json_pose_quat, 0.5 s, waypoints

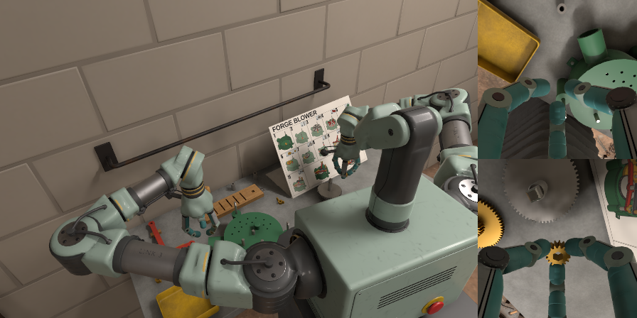R 520 -291 89, 0 0 -100, 75 -66 0, 19, tips 0 -16 146, 15 9 146, -16 9 146. L 363 292 199, 0 0 -100, 98 -21 0, 19, tips 0 17 146, 15 -9 147, -15 -9 146. Base. Camera -255 320 876, 78 -20 -59, -32 -94 -10
{"right": {"position": [0.520, -0.291, 0.089], "rotation": [0.002, 0.910, 0.414, 0.001], "gripper": 0.019, "thumb": [0.000, -0.016, 0.146], "index": [0.015, 0.009, 0.146], "middle": [-0.016, 0.009, 0.146]}, "left": {"position": [0.363, 0.292, 0.199], "rotation": [0.002, -0.779, -0.628, -0.001], "gripper": 0.019, "thumb": [0.000, 0.017, 0.146], "index": [0.015, -0.009, 0.147], "middle": [-0.015, -0.009, 0.146]}, "base": [0.000, 0.000, 0.000]}

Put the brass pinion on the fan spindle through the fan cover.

{"right": {"position": [0.485, -0.175, 0.134], "rotation": [0.004, 0.993, 0.122, 0.000], "gripper": 0.004, "thumb": [0.000, -0.010, 0.143], "index": [0.006, 0.003, 0.141], "middle": [-0.006, 0.004, 0.141]}, "left": {"position": [0.363, 0.293, 0.198], "rotation": [0.001, -0.779, -0.627, 0.000], "thumb": [0.000, 0.018, 0.146], "index": [0.015, -0.009, 0.146]}}
